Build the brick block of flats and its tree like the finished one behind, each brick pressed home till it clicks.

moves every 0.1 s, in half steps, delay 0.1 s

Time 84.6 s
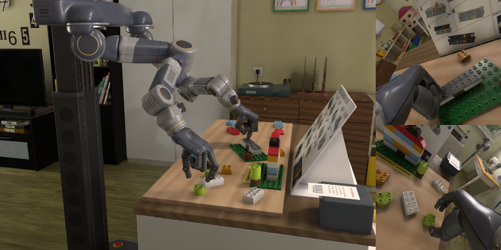C513 R511592494500600500593500463043t515518625i524575625m507576625r490540566l479539560e499515570 L561595598503600499402502479000t521457581i518458622m506457575r490460566l478461560e506557665

R501504498 L488536497i498492503
R501520498 L488518497i498490503
R502538497t500505500i500495500m500496500 L488500497
R502538497t500506500 L493492500i498491503e510492499
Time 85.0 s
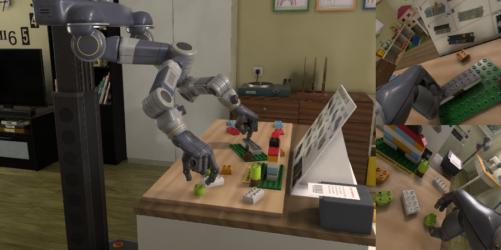C513 R512596494500600500593500463041t515519625i524574626m507575625r490540566l479539560e498518569 L560594598500600499402500479000t521457581i518454624m506457575r490460566l478461560e506557665

R498530499i500494500m500496500 L497484508502502501500i498491503
R496514502t500505500i500494500m500496500e499506497 L498478532500510500500
R496504502t500499500i500494500m500496500e501498498 L502478556500520500500i499496501
Ri500494500m500496500 L506488583500528500500i500503499
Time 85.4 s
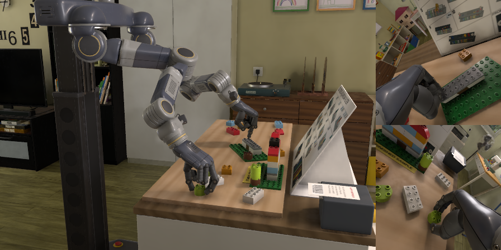C513 R512600493500600500593500463030t515524625i524567626m506569625r490540566l479539560e498520569 L561591604500600500401500487000t521456581i516447626m506457575r490460566l478461560e505557672

Ri500500499m500496501 L509498599500534500500i501504499e443504594
Rm500496501 L510502606500538500500i501503499e435498596
R499498502i500502500m500495500 L511502607500538500500i500501500e433492588
R499492502m500494500 L510502609500538500500e438484581
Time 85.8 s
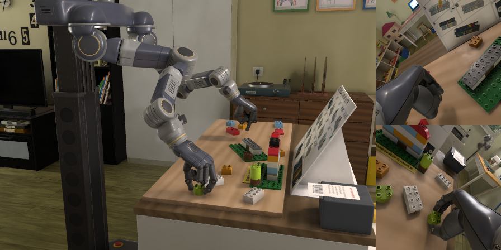C513 R512600494500600500593500463029t515521625i524567625m507564626r490540566l479539560e498520569 L563591629500600500402500518000t521456581i517452625m506457575r490460566l478461560e491557692

R499482504i500501500m500494499 L510500609500538500500e443474573
R510470518500496500500t500506499i499499500m500498499 L510500609500538500500e450466565
R520460535500494500500t501512498i499496499m500498498r500500497l500500498 L510500609500538500500e460460558
R533464555500492500500l501500497 L508502608499538502500
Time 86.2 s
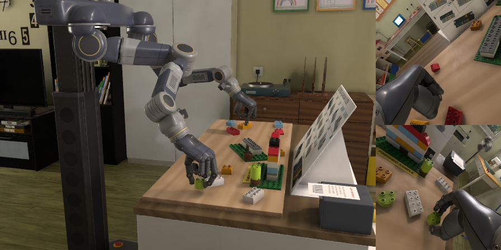C513 R515593499500600500594500466026t515524624i523566625m507563626r490540564l479539559e498515573 L566591653500600500411500545000t521456581i517453624m506457575r490460566l478461560e480550707

R544474572500490500500t500510498i500496499m499494497r500500497e482466565 L508502605499538502500
R550482580500488500500t500510498m499493497r500500497l501501497e476466566 L508500601500538500500
R553488584500488500500r500500497e471470567 L508498591499534497500
R553492584500488500500i499496499r500500497l500500498e470474557 L505498565498526499500
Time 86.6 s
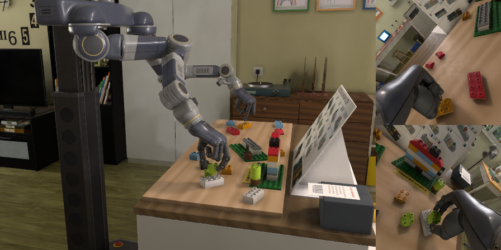C513 R526590515500600500596500474025t515524624i524566625m506563625r490540561l479540555e493508588 L568592673500600500423500564000t521456581i517453624m506457575r490460566l478461560e476543713

R551492583500486500500r500500497l500500498e470478550 L501498539500518500500
R551492583500486500500e471478545 L499496516
R553492584501488498500i500496499r500501497l500501498e470474542 L499498502
R553490584501488498500e473476535
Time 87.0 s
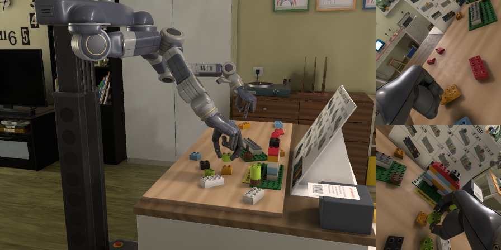C513 R537588534500600500599500483025t515524624i523566625m506563625r491541558l479540553e486503598 L569592678500600500429500570000t521456581i517453624m506457575r490460566l478461560e477542714

R551490583500488500500e474480529
R551492583500488500500t500510498m500494498r499501499l500501499e478480524 Le503502499
R551490583501488498500e485482516
R546492575501488498500
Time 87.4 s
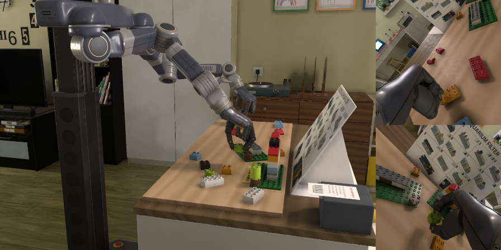C513 R551586555500600500600500494025t515524624i524566625m506563625r490542556l478542551e481498604 L569591678500600500429500570000t521456581i517453624m506457575r490460566l478461560e477542714

R537500564500490500500
R525500542500494500500
R515500521
R503502507
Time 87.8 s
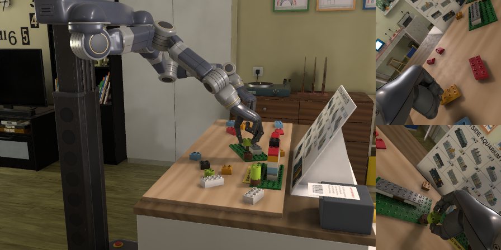C513 R556586563500600500600500498025t515524624i524566625m506563625r490542556l478542551e479498605 L569592678500600500429500570000t521456581i517453624m506457575r490460566l478461560e477542714

R497500501
hold
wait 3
R498500496
L497498498
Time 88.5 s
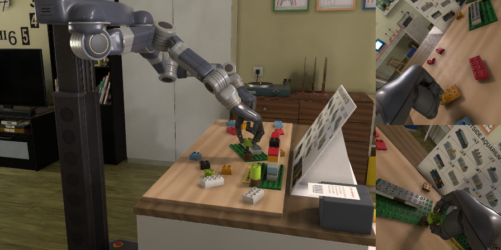C513 R556587563500600500600500497025t515524624i524566625m506563625r490542556l478542551e479498605 L569592678500600500429500570000t521456581i517453624m506457575r490460566l478461560e477542714

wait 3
Lt500500502i500496501
Lt499500514i498482504m499499511
Lt497516536i499463504m499491531
Rt499510498r500501499 Lt495544540i502451500m499463546l501500500
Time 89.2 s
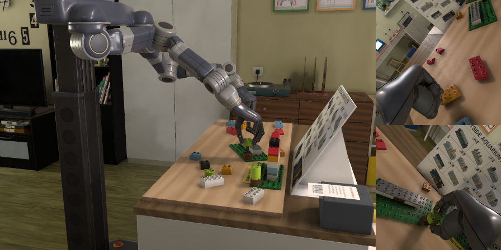C513 R556587563500600500600500497025t515524624i524566625m506563625r490542556l478542551e479498605 L569592678500600500429500570000t520458599i516437628m505456590r490460566l478461560e477542714

Lt495554525i505463498m501441536
Lt498538506i504477496m501457517
Lt499517498i505486497m501473502
Lm501489499
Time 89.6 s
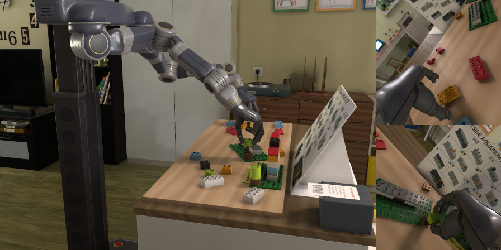C513 R556587563500600500600500497025t514524624i524565625m506563625r490543556l478542551e479498605 L569592678500600500429500570092t515509624i521401626m506403626r490460566l478461560e477542714

hold
hold
R499514497506500502500 Lt500492501i500512501m500509500
R499526497512500503500e522508476 Lt500484501i500516501m500512500
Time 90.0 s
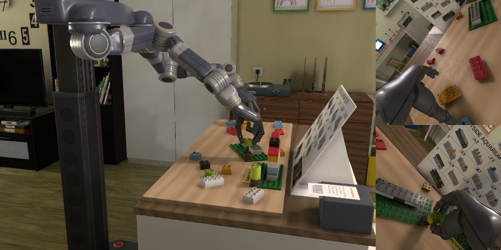C513 R556587563500600500600500497025t514524624i524565625m506563625r490543556l478542551e480499605 L569592678500600500429500570096t515511623i524395624m507394625r490460566l478461560e477542714

R499528497 Lt500485501i500514501m500512500
R501522498 Lt500488500i500512500m500512500
R497518498 Lt500488500i500512500m500512500
R496512499 Lt500487500i500511500m500512500
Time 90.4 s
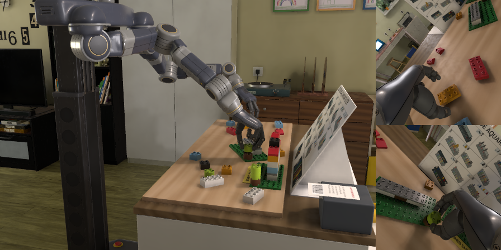C513 R556593563498600505600502497025t514524624i524565625m506563626r490543556l478542551e483502602 L569592678500600500429500570061t515491625i524418625m507414625r490460566l478461560e477542714

Lt500496500i500505500m500511500
Rt501511498i499496499 Lt500497500i500503500m500505500
R498504499t501513498i499495499m500493498 Lt500498500m500503500
Rt502514497i499494499m500492497 Li500503500l501499499
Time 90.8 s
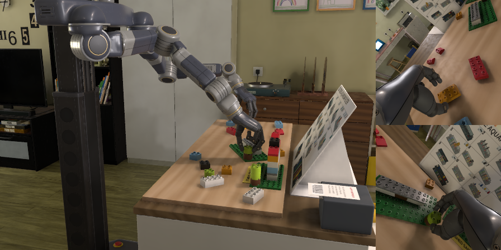C513 R556594563499600505600501497025t514524624i523565625m506563625r490543556l478542551e483502602 L569592678500600500429500570047t515485625i524423625m507423625r490460566l478461560e477542714

Rt502519495i499492498m500490496r500500501 Lt500498500i500501500l501500500
R496506499t504532488i498486495m499484492 Lt500496499i500502499m500503499l500500499
R496510499t505542482i497481493m498479490 Lt500499500i500499500m500501500l500500501
R497514501 Ll500499500
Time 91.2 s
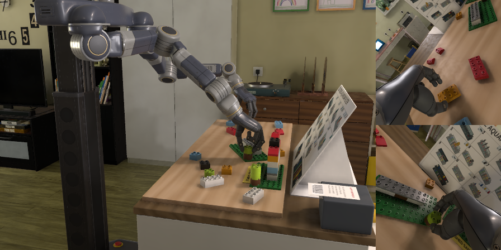C513 R556594563499600505600501497022t514526624i523565625m504561625r490542557l478542551e483503602 L569592678500600500429500570041t515481624i524426625m507425625r490460566l478461560e477542714

R498514499t506541481i498479492m501480490r500501499
R499516497t506542481 Lm500499500
R498518499i498478492 Ll501500500
Ri497480493m505486492
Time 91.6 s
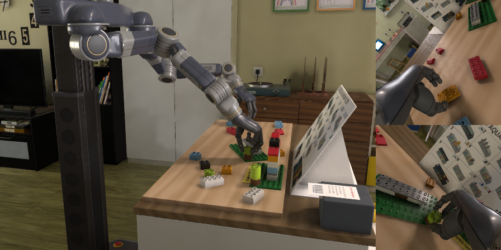C513 R556595563499600505600501497019t515526624i525565625m500556623r490543556l478542551e483504602 L568591678500600500429500570043t515482625i524424625m507424625r490460566l479460560e477542714

R500518500
hold
R499518509
Rt500532488i496484495m499488494 L501504498
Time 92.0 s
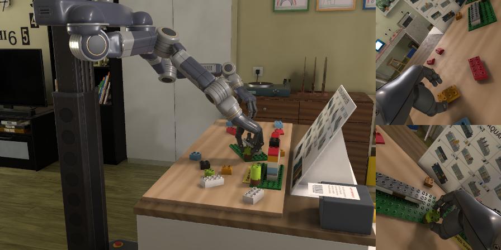C513 R556595561499600504600501496020t519526624i526565625m506557624r490543556l478542551e483504602 L568592678500600500429500570043t515482625i524424625m507424625r490460566l479460560e477542714

R498510511t500512497i498495498m499496498 L501520498
R498504511t500499500i500501500m500501500 L499538497t500495500i500504500m500504500
R499502509t500498500i500502500m501502500 L498540499500502500500i500505500m500505500
R498500506t501497500i500503500m501503500 L496532499t500495500i500505500m500505500
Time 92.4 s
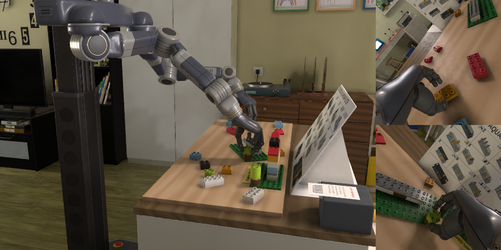C513 R556595562498600505600502497025t519523624i526567625m505558624r490543556l478542551e483504602 L569598678500600500429500570036t515479625i524428625m507427625r490460566l479460560e477545712

R497490505t501497500i500504500m500505500e501488498 L496516499t500495500i500505500m500505500
R495480504t499492500i499509500m501517501r500498503l500499501 Lt500495500i500505500m500505500
R490468501501496498500t497495500i498507500m501519501l501498505 Lt500495500i500505500m500505500
R484462499500490500500t497498500i498504500m501511501r500498507l500499504 Lt500497499i500502499m500501499
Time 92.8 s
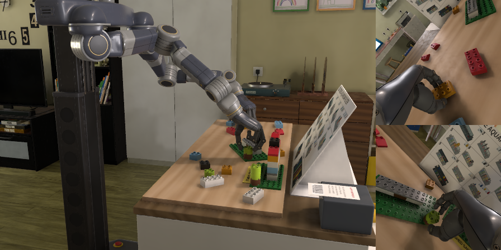C513 R555590563499600505600501500045t517517624i525576625m506577625r490541559l479540554e482500603 L569601678500600500429500571029t515476625i524432626m507432626r490460566l479460560e476546711

R468470501500482500500m500502500r500500504l500499503 Lt501491498i499504499m500503499r500500498l500500498
R455482504501472498500t499501500m500498500r500500503l500500502e494492506 Lt501485496i499506498m499505498r500500497
R445492505499466497500t499501500r500500502e493498507 L498490496t501485496m499506498l501500497
R440498504498464499500l500500502e493504507 L498482489500496500500t501485496i499508498m500508497r500500497
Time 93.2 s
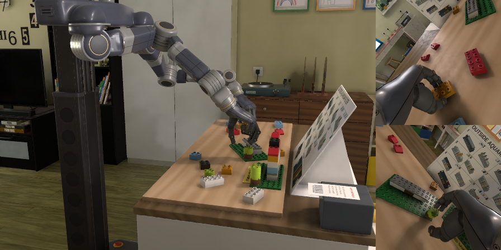C513 R547587564499600504598500518043t516518624i524576625m506576625r490541563l478540557e480498605 L569600677500600500429500571027t515474624i524432625m506432625r490460563l479460557e476546711

R439504506498462499500r500500502e498512503 L496474469500490500500r500500497l501500498e501492506
R441506507501462498500r500500502l500500502e499516502 L494470446500484500500r500500497l500500498
R440508504501462498500l501500501e502516501 L494470422503476499500r500500497l500500498e509496497
R440510504498462499500e500516500 L492476402502468501500e518502488
